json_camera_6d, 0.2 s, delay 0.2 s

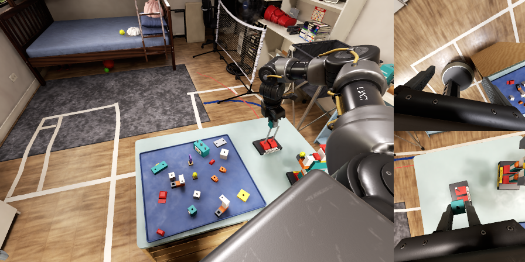R 357 -41 857, 33 58 75, 31 68 -66, 28. L -460 312 365, 1 69 72, 46 -64 61, 110. Base. Camera 778, 0 -70 -72
{"right": {"position": [0.357, -0.041, 0.857], "rotation": [0.892, -0.450, -0.038, 0.314, 0.678, -0.664], "gripper": 0.028}, "left": {"position": [-0.460, 0.312, 0.365], "rotation": [-0.885, -0.331, 0.327, 0.465, -0.639, 0.612], "gripper": 0.110}, "base": [0.000, 0.000, 0.000]}

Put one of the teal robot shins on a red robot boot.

{"right": {"position": [0.357, -0.030, 0.868], "rotation": [0.892, -0.450, -0.038, 0.314, 0.678, -0.664], "gripper": 0.000}, "left": {"position": [-0.460, 0.312, 0.365], "rotation": [-0.885, -0.331, 0.327, 0.465, -0.639, 0.613], "gripper": 0.110}, "base": [0.000, 0.000, 0.000]}
